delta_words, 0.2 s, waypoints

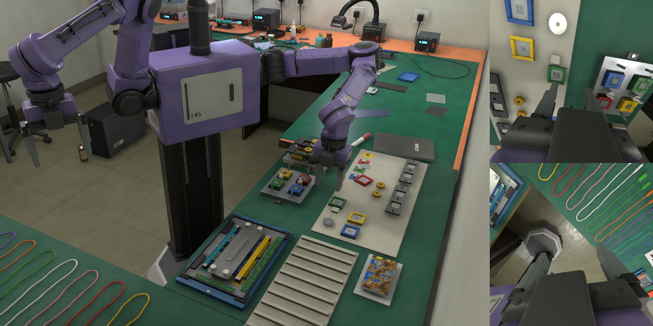R -394 473 803, 0 100 0, -88 0 -47, 94. L 230 703 1018, 0 100 1, -87 -1 49, 51. Base. Camera 1563, 0 53 85, 100 1 0

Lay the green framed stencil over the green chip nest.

R right 0 L right 24 down 12 near 26 tipaway 0 B500500500
